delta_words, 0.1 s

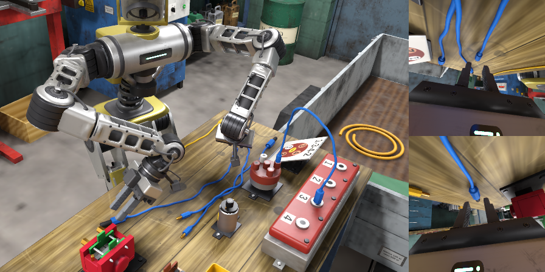R -168 725 713, -59 73 -34, 49 0 -87, 31. L 152 723 1035, 16 73 66, -97 -1 24, 26. Base. Camera 767, 4 56 83, 100 -7 0

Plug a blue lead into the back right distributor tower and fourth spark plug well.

R down 16 tipaway 0 L down 17 away 1 cw 1
